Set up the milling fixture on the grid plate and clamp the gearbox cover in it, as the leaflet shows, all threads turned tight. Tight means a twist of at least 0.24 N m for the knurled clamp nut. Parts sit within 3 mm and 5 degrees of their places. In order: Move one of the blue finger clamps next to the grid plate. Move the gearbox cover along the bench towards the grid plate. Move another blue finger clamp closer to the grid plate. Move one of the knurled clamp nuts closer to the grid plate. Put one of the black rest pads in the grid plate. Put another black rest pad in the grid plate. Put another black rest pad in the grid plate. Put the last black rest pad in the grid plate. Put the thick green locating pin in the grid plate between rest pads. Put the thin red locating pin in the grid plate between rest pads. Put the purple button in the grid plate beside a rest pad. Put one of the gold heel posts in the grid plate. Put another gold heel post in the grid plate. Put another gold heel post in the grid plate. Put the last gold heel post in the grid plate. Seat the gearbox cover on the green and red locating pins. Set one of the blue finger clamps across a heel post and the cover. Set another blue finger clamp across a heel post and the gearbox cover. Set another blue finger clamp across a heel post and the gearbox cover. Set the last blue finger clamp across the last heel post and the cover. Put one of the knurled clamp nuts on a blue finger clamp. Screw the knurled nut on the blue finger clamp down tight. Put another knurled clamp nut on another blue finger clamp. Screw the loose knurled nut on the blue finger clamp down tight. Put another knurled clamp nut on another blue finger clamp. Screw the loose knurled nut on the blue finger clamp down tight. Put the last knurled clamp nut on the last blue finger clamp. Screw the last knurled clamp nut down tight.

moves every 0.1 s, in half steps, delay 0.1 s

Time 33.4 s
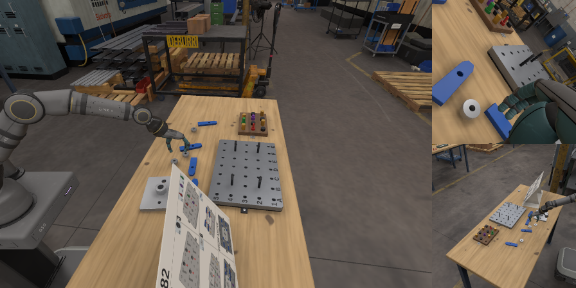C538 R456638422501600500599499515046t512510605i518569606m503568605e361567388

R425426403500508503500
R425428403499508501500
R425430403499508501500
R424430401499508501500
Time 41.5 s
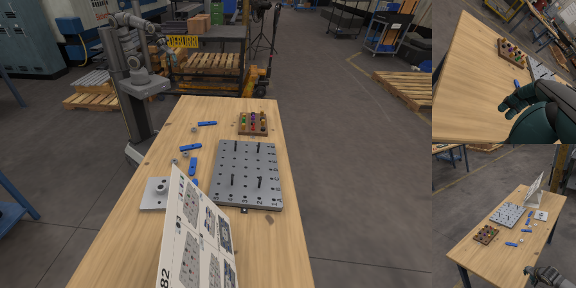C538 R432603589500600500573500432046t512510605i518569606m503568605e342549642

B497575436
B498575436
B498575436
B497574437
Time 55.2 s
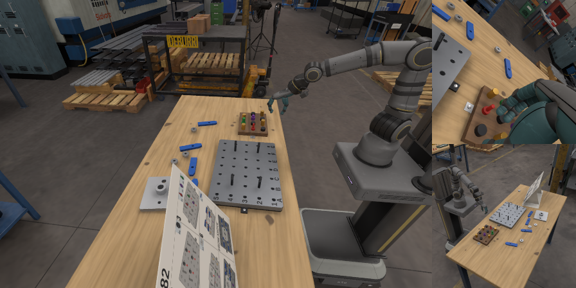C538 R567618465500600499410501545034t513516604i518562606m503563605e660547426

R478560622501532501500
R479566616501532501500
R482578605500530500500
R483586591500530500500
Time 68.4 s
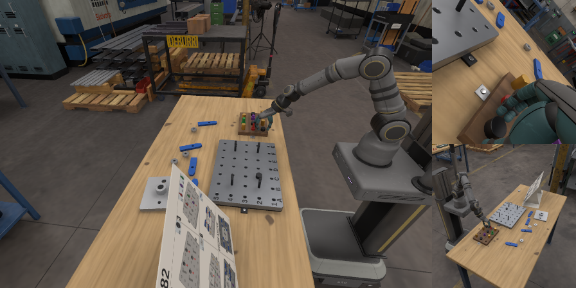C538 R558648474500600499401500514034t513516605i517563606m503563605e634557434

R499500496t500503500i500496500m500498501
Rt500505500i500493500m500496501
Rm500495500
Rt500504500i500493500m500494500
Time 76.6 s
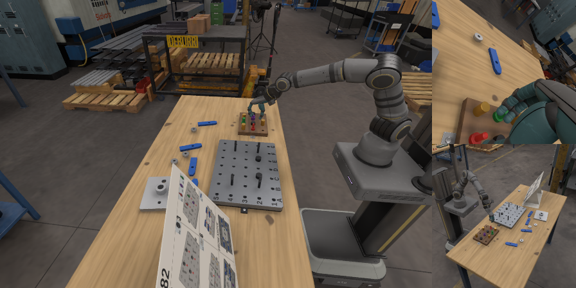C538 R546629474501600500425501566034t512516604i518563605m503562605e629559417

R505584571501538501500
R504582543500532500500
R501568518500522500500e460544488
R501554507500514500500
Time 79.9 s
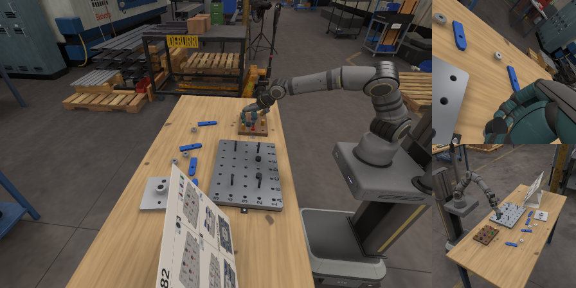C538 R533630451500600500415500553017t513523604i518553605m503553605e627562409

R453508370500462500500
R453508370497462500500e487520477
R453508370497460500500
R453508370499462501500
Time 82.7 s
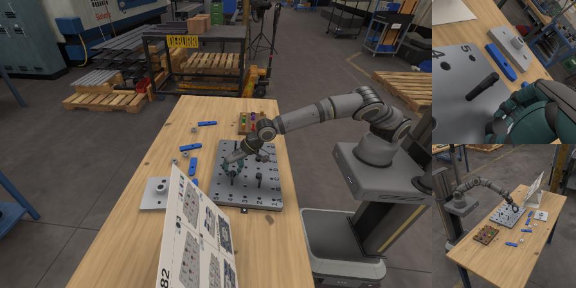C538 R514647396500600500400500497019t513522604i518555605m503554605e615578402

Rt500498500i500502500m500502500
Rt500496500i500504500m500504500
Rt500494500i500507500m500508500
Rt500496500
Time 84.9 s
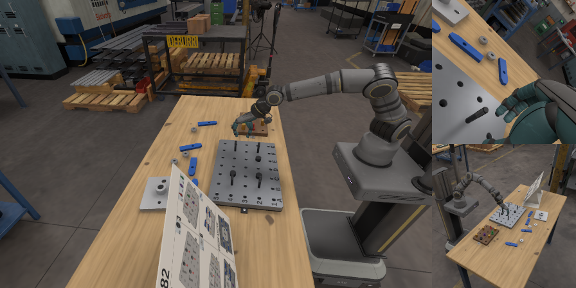C538 R527631439500600500405500530034t513516604i518563605m503563605e625563412

R543508634500526500500
R543508634500526500500
R543508634500526500500
R543508634500526500500
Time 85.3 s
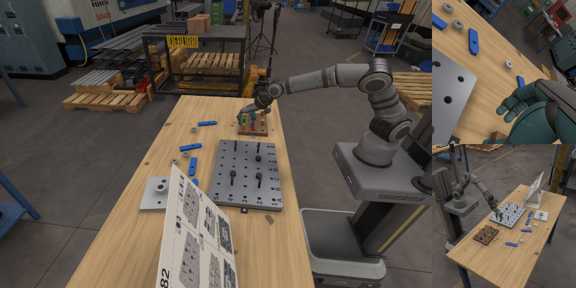C538 R534632461500600500410500544034t513516604i518563605m503563605e626562418

R543508634501524499500
R541508635501526499500
R541510635500526500500
R542516632500526500500
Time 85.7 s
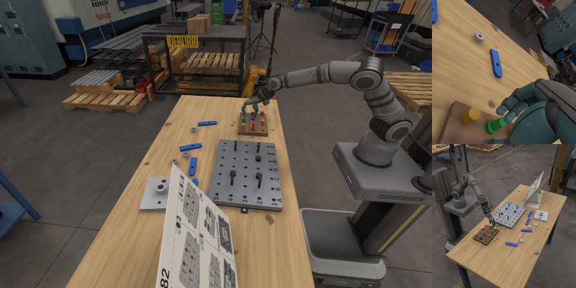C538 R542633486500600500419500558034t513516604i518563605m503563605e623564428

R540526628500526500500
R538538619501524501500e476536548
R531548594501520501500
R522556566501516501500
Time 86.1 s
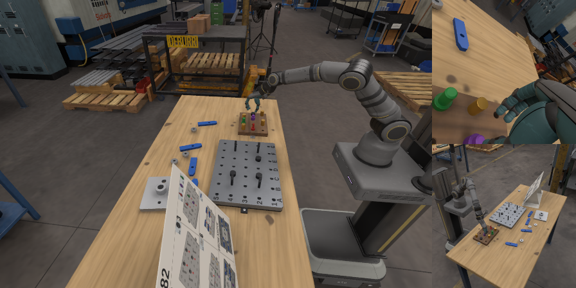C538 R548637505500600499427501568034t513516604i518563605m503563605e621567435

R512554535500512500500
R505548517
R501530504
R501516501
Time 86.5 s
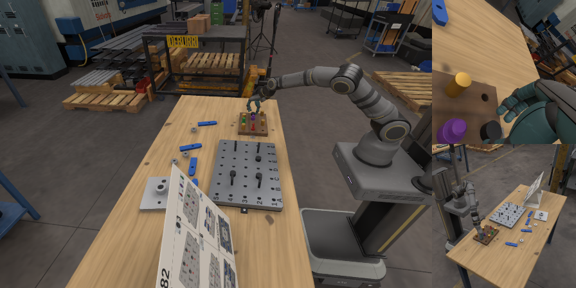C538 R551647513500600499433500574034t513516604i518563605m503563605e617573440

hold
hold
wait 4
R500500497t500504500i500497500m501498500
Rt500506500i500495500m501496500
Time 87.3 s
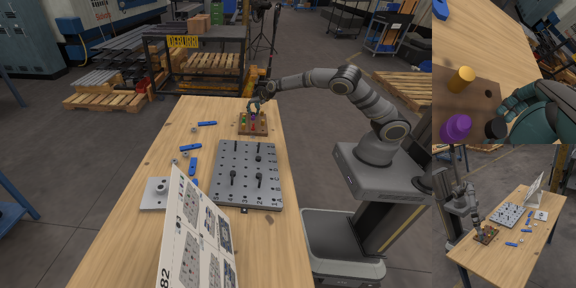C538 R551648513500600500433500574034t513516604i518563605m503563605e617573440

Ri500495500m500496500
Rt500505500i500495500m500496500
Rt500504500i500495500m500496500
Rt500504500i500495500m500496500
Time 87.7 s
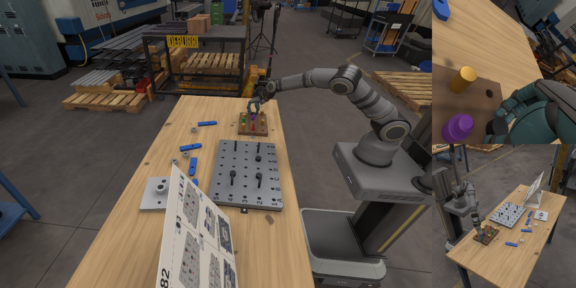C538 R551648513500600500433500574023t513522604i518557605m503559605e617573439

Rt500501500i500494500m500496500
Rt500499500i499500500m500496501
Rt500503499i499497499m500501500
Rt501509498i499495498m500500499
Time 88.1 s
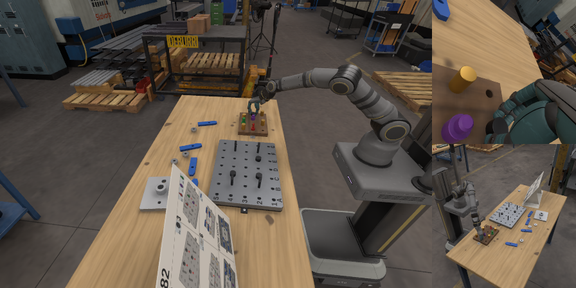C538 R551648513500600500433500574019t512522605i518554606m503555605e617573439

Rt501513497i500492498m500499499
Rm500497499
R500496500i500492498
R500482500
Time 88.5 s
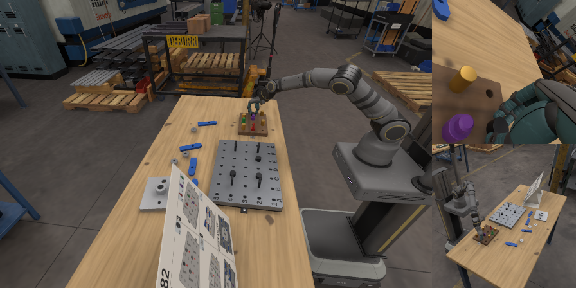C538 R551648513500600500433500574017t512525604i518554606m503555605e617573439

R500464500
R497438497500496500500
R495420488500492500500t502511497i499491497m500497499
R485408465500484500500t502512497
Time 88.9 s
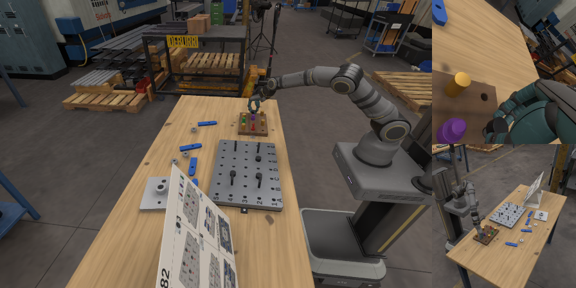C538 R551644513500600500433500574017t512525604i518553606m503555605e618571439

R478404439500480500500
R467418413500478500500
R461436392500478500500
R456460380500478500500
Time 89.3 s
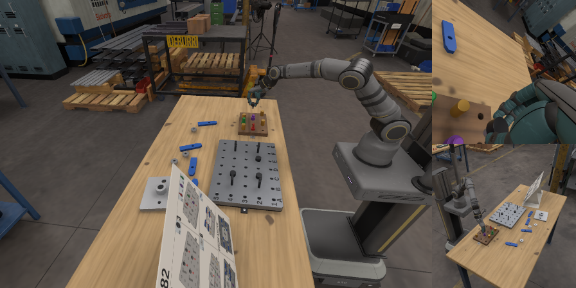C538 R548628505500600500426500567017t512525605i518553606m503555605e623565434

R454474375500476500500
R452486373500476500500
R451490372500476500500
R453494370499478499500e502498452
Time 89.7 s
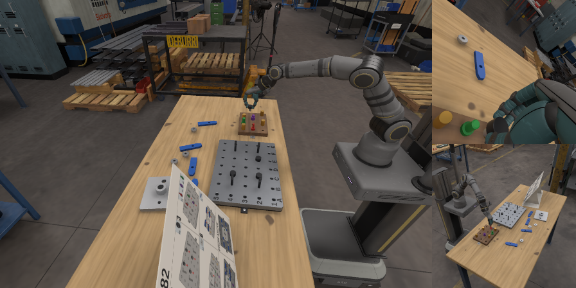C538 R540623484500600500417500556017t512525605i518553606m503555605e626562426

R453494370499478499500
R453494370500478500500
R453496370500476500500
R453496370500476500500
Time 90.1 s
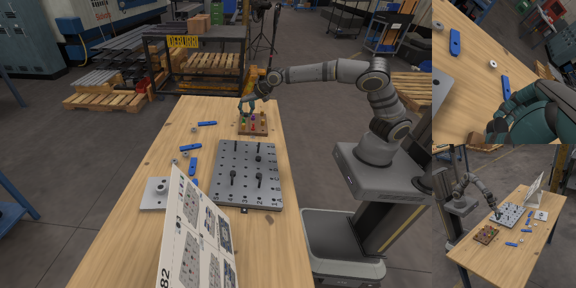C538 R531622460500600500410500544017t512525605i518553606m503555605e626562417

R453500370497476500500
R452508373499476501500
R455522376499476501500
R459546386500478500500
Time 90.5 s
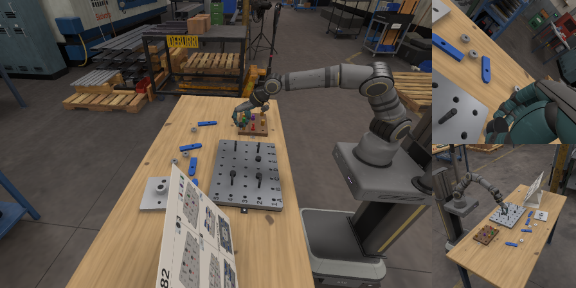C538 R523623438500600500405500531017t512525605i518553606m503555605e623564412

R464568401500478500500
R472582431500480500500
R482584457499482501500
R493572480499488501500
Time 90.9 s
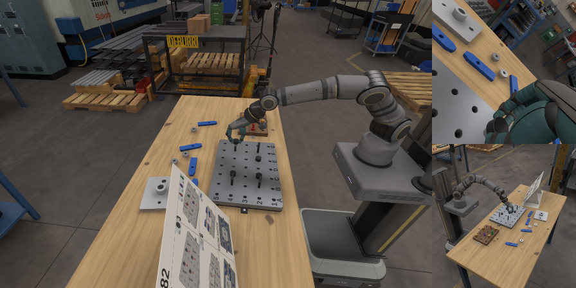C538 R517634422500600500402500519017t512525605i518553606m503555605e619570409

R499554493
R501532499500496500500
hold
R500504503
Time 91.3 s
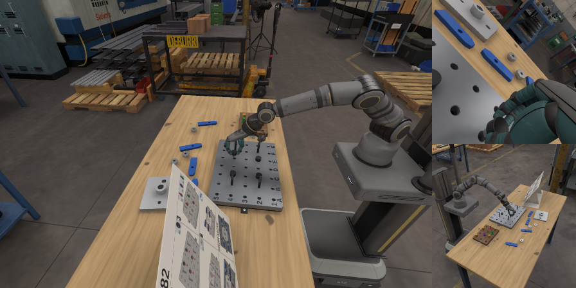C538 R517642420500600500401500515017t512525605i518553606m503555605e617572409

hold
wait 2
R501498501
R504498502
R504500502
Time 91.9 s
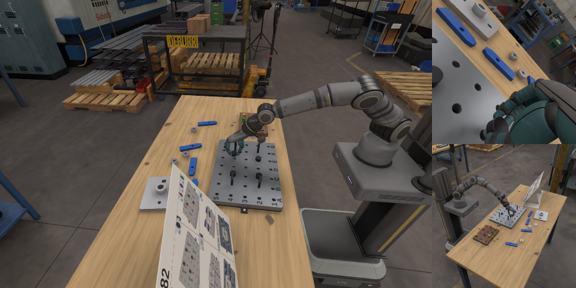C538 R517643421500600500401500514017t512525605i518553606m503555605e617572409

R504506502
R501510501
R501514501
R501514501
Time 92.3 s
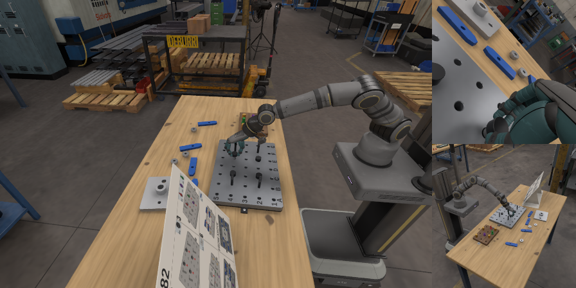C538 R517644421500600500401500514017t512525605i518553606m503555605e617572409

R501514501
R500514503
R500512503t501509497i499494498
R501510501t500503499i500498499m500499499
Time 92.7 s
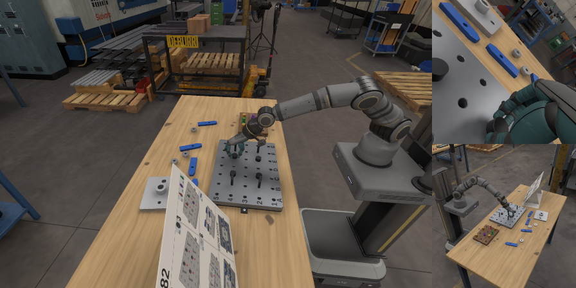C538 R517647421500600500401500514017t512525605i518553606m503555605e617572409

Rt500499500i500501500m500501500
R500502500t500499500i500501500m500502500
Rt500498500i500502500m500502500
Rt500498500i500502500m500503500
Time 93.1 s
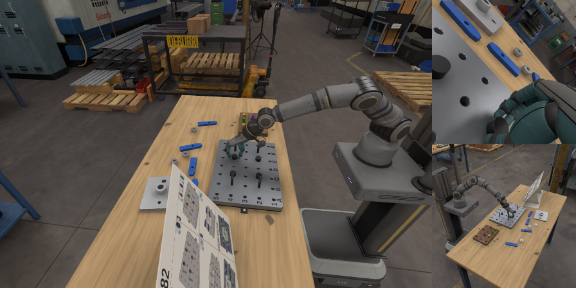C538 R517648420500600500401500514020t512523605i518555606m503556605e616573409

Rt500494500i500506500m500506500
Rt500494500i500507500m500506500
Rm500504500
hold
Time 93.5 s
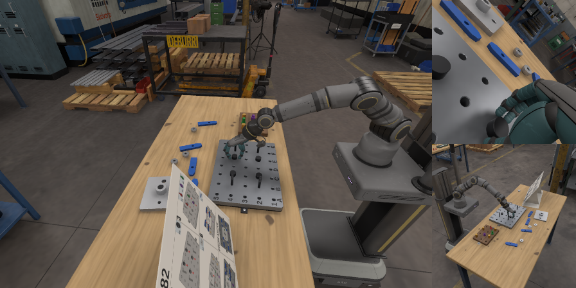C538 R517648420500600500401500514032t512518605i518561606m503562605e616573409

hold
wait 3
R500480503t501501500i500498500m500499500
R503458506500502500500t501506499i499496499
R505426520500504500500t500503500i500497500m500498500e517478498
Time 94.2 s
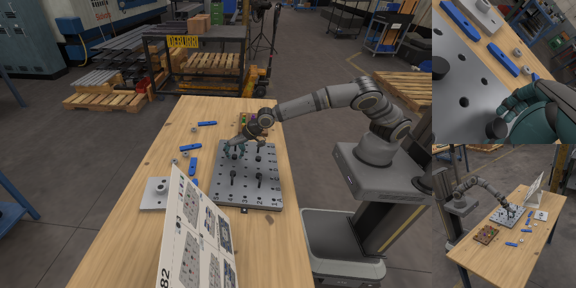C538 R517646421500600500401500514033t512517604i518562606m503563605e616573409

R511408539500506500500t500502500i500498500m501500500
R518412570500506500500t500505499i500496499m500498499
R525428599500508500500t500499500i500499500m500500501
R531454623500508500500t500504499i500497499m500499500
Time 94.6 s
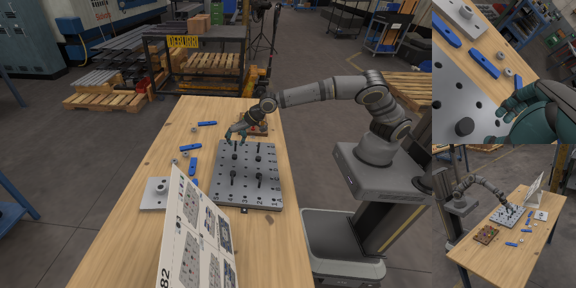C538 R520631430500600500402500518025t513522604i518558605m503561605e621567412

R533476635500508500500t500498501i500502501
R536494641500508500500m500498500
R536504641500510500500
R536510641500510500500t500499500
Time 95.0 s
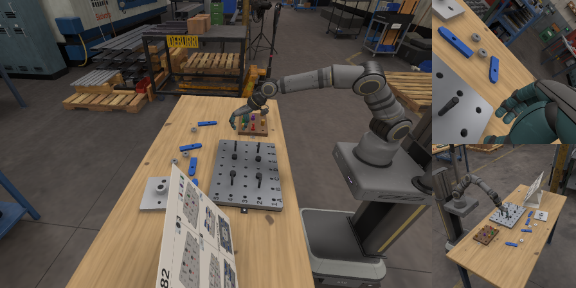C538 R525629450500600500402500522027t513520605i518559606m503560605e622564419

R537512639500508500500
R536516638500508500500
R534522636500508500500
R531534623500508500500
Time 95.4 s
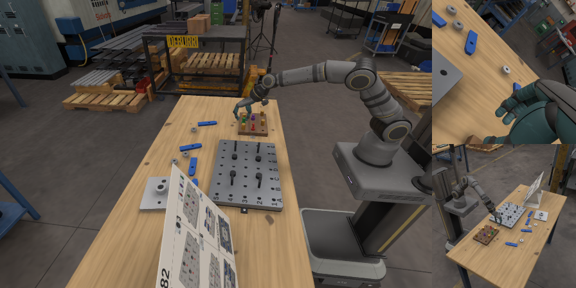C538 R531631476500600500404500527027t513520604i518559606m503559605e622565432

R526544603500508500500e485528546
R518550570
R511552539
R505550517
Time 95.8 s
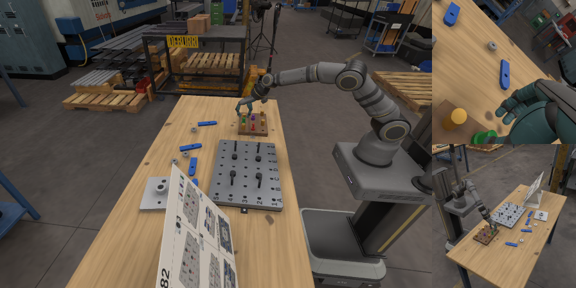C538 R534638489500600500405500530027t513520604i518559606m503559605e620569438

R503546506
R501532501
hold
hold
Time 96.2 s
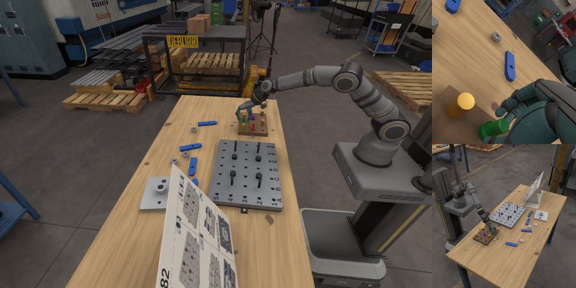C538 R535645490500600500405500531027t513520604i518559606m503559605e619571440

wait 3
R499498499
Rt500503500i500496500m500497500
R497500497t500505500i500494500m500495500
R499500499i500493500m500495500
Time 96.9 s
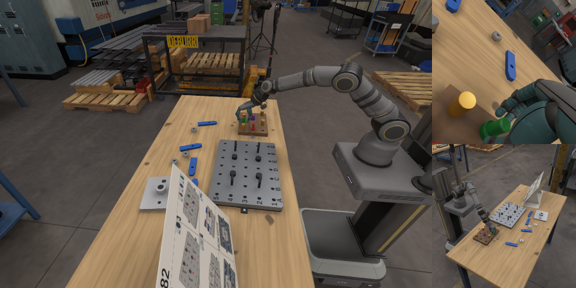C538 R535645490500600500405500531026t513520604i518559606m503559605e619571440

Rt500504500i500493500m500495500
Rt500504500i500493500m500495500
Rt500504500i500493499m500495500
Rt500504500i500493499m500495500
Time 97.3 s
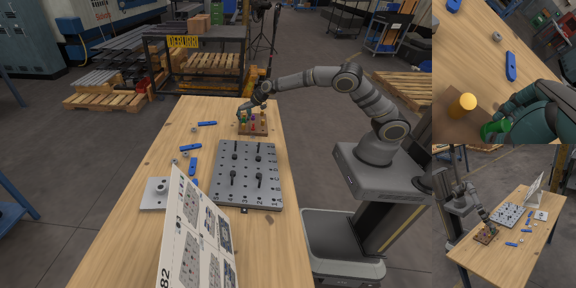C538 R535645490500600500405500531014t513525605i518550606m503552605e619571440

Rt500499500i500498499m500495500
hold
Rt501507498i499496498m500499499
Rt501513497i499493498m500499499
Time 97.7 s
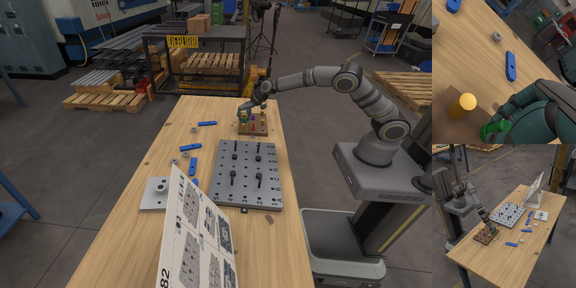C538 R535645490500600500405500531011t513524605i518548606m503548606e619571440

hold
R500496500m500498499
R500482500t501510497i500492497m500497498
R500464500
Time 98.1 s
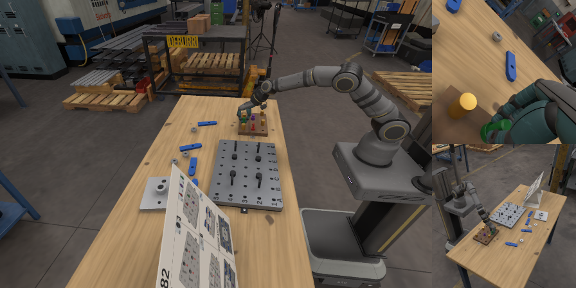C538 R535645490500600500405500531009t513527605i518548606m503549606e619571440

R499442493m501496498
R498428480500498500500
R495424450500496500500t501511496
R494430419500494500500t501512496i498492497m500495498
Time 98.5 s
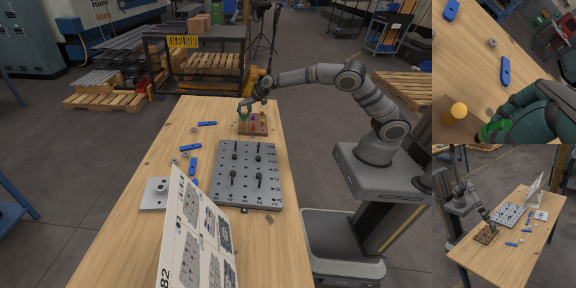C538 R535638489500600500405500530008t513527605i519546605m503549605e620569438

R493448391501492499500
R491464376501492499500
R491482371500492500500
R490492366499492499500
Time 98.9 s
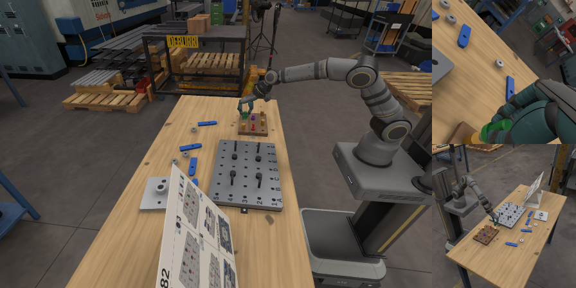C538 R533628473500600501404500527008t513528604i517547605m503549605e625562430

R490498366499492499500
R490500366499490499500
R490502366500490500500
R489506369500490500500
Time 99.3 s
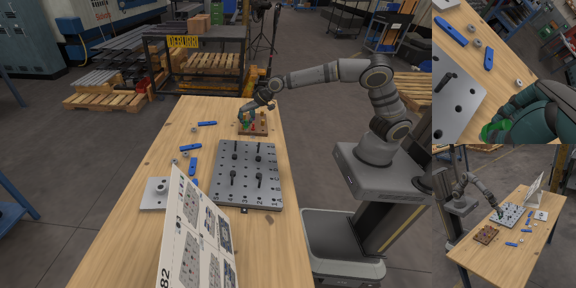C538 R532627451500600500403500522007t513528604i517547605m503549605e628559421

R491516371500492500500
R491528376500492500500e500510446
R492542399
R494550425499494501500
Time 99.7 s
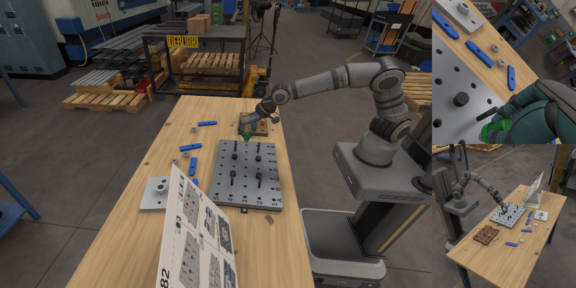C538 R530630427500600501401500517007t513528604i517547605m503549605e629560410

R496550457
R498544480
R500530494
hold
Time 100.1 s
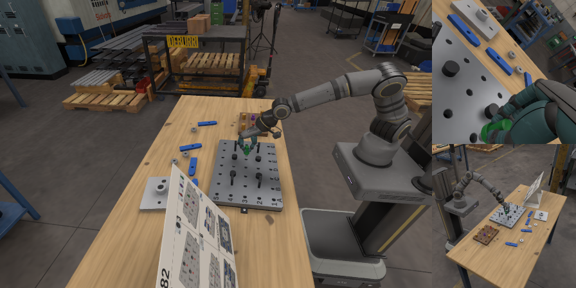C538 R529638419500600500401500515007t513528604i517547605m503549605e628562408

hold
hold
Rt500512497
hold
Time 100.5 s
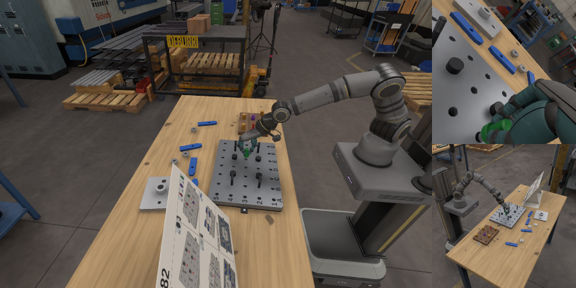C538 R529640419500600500401500515007t513528604i517547605m503549605e627562408

hold
R500498500
R501500499
R501506499
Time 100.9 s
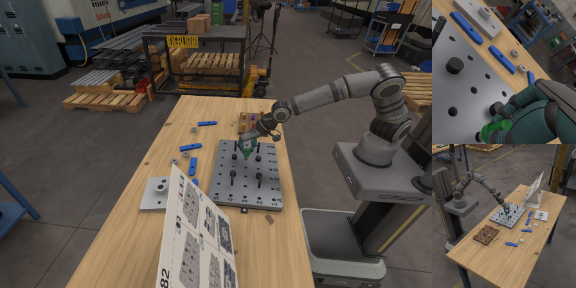C538 R529640419500600500401500515008t512528605i517547605m503549605e627562408

R500510500
R500514500
R500514503
R500514503
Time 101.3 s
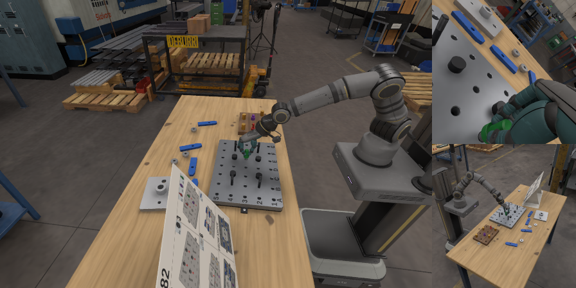C538 R529641418500600500401500515008t512528605i517547605m503549605e627563408

R500512503
R500514500t501510497i500493498
Rt500504499i500497499m500498499
Rt500499500i500501500m500501500
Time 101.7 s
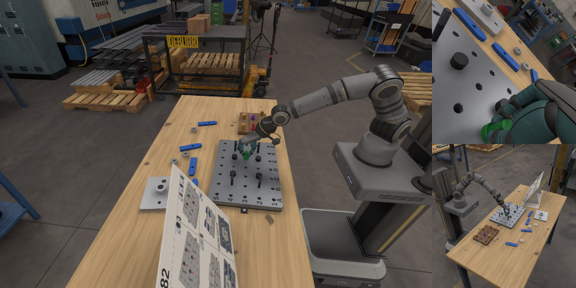C538 R529644418500600500401500515008t512528605i518547605m503549605e626563408

Rt500499500
Rt500499500i499502500m500502500
R500500503t500498500i500503500m500502500
Rt500496500i500505500m500505500
